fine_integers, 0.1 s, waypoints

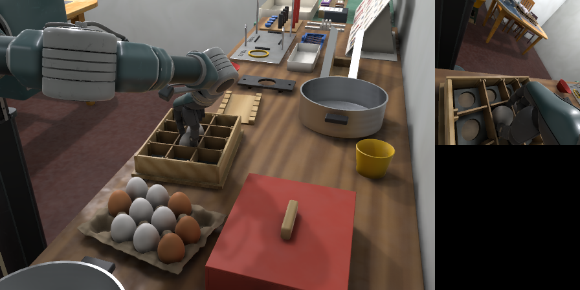R 405 97 61, 2 2 -100, -77 64 0, 18, tips 15 25 124, 15 71 125, 6 45 63, -10 42 56, -22 42 51. Base. Camera 751 -740 566, -27 82 -50, 95 31 0
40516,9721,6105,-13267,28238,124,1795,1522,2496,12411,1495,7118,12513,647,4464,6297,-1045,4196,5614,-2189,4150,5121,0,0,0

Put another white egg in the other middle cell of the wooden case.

40540,9675,5820,-13264,28235,132,326,1720,4772,11714,1813,4833,11822,648,4342,6395,-1054,4162,5630,-2123,4073,5145,2,50,2
